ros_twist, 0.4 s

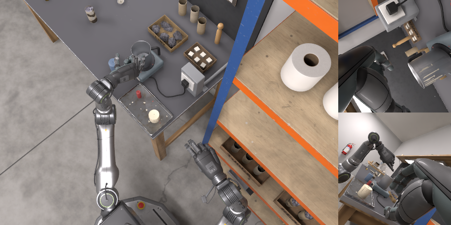R 523 109 144, 17 73 -67, 5 67 74, 42, tips 18 26 148, 28 86 149, 7 86 149, -12 48 79, -26 46 71. L 597 597 229, 66 72 -22, -72 69 9, 67, tips 18 2 148, 18 -114 149, 7 -52 89, -12 -48 78, -26 -46 71. Camera 267 -63 1448, 22 26 -94, 74 -67 -2

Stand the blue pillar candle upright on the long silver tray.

right_twist: {linear: {x: 0.000, y: 0.000, z: 0.000}, angular: {x: 0.00, y: 0.00, z: 0.00}}
right_gripper: {position: 0.042}
right_thumb: {thumb_x: 0.000, thumb_y: 0.000, thumb_z: 0.000}
right_index: {index_x: 0.000, index_y: 0.000, index_z: 0.000}
right_middle: {middle_x: 0.000, middle_y: 0.000, middle_z: 0.000}
right_ring: {ring_x: 0.000, ring_y: 0.000, ring_z: 0.000}
right_little: {little_x: 0.000, little_y: 0.000, little_z: 0.000}
left_twist: {linear: {x: -0.075, y: 0.074, z: -0.082}, angular: {x: -0.30, y: 0.25, z: -0.20}}
left_gripper: {position: 0.055}
left_thumb: {thumb_x: 0.000, thumb_y: -0.012, thumb_z: 0.000}
left_index: {index_x: 0.000, index_y: 0.017, index_z: 0.000}
left_middle: {middle_x: 0.000, middle_y: 0.000, middle_z: 0.000}
left_ring: {ring_x: 0.000, ring_y: 0.000, ring_z: 0.000}
left_little: {little_x: 0.000, little_y: 0.000, little_z: 0.000}
